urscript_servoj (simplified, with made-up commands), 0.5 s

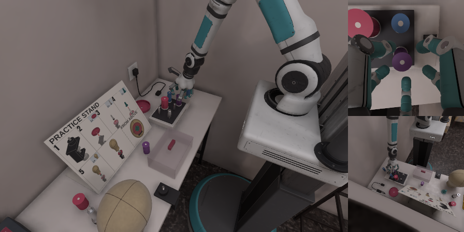R joints 20 38 123 7 1 117, 526 -170 127, 29 -11 -95, -79 -59 -18, 58, tips 0 -37 146, 36 -11 146, 22 30 146, -21 30 146, -35 -11 146. Torso joints 836. Base. Camera 204 607 772, 30 -65 -70, -90 -44 3
servoj([0.3532, 0.6650, 2.1435, 0.1260, 0.0183, 2.0468])
rq_move(161)
set_thumb([0.000, -0.037, 0.146])
set_index([0.036, -0.011, 0.146])
set_middle([0.022, 0.030, 0.146])
set_ring([-0.021, 0.030, 0.146])
set_little([-0.035, -0.011, 0.146])
set_torso([0.836])
set_base([0.000, 0.000, 0.0000])

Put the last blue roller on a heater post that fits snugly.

servoj([0.4058, 0.6194, 2.1485, -0.0166, 0.0388, 2.2380])
set_middle([0.021, 0.029, 0.146])
set_ring([-0.021, 0.031, 0.146])
